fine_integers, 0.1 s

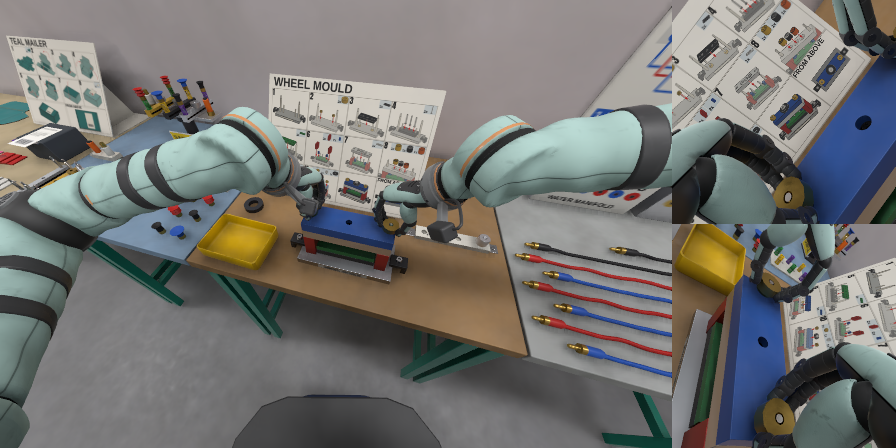R 441 -97 986, -2 -1 -100, 76 65 -2, 22, tips 13 23 104, 20 57 105, 5 58 105. L 482 52 986, 0 1 -100, -91 42 0, 21, tips 15 -23 104, 20 -56 105, 5 -57 106. Base. Head 1 39. Camera 180 1 1302, 64 1 -77, 1 -100 0
44100,-9691,98566,-12992,-28455,272,2213,1261,2291,10364,2004,5712,10501,521,5816,10488,48178,5235,98642,-16864,26439,52,2143,1484,-2267,10412,2005,-5605,10477,488,-5735,10551,0,0,0,103,6760

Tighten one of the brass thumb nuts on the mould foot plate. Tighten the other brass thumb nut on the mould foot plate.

44106,-9587,98628,-19404,-24579,165,687,1461,3291,10164,1895,4985,10298,467,5008,10266,48308,5338,98599,-10226,29647,35,643,1283,-3384,10113,1937,-5045,10321,453,-4877,10268,-11,3,-2,122,6760
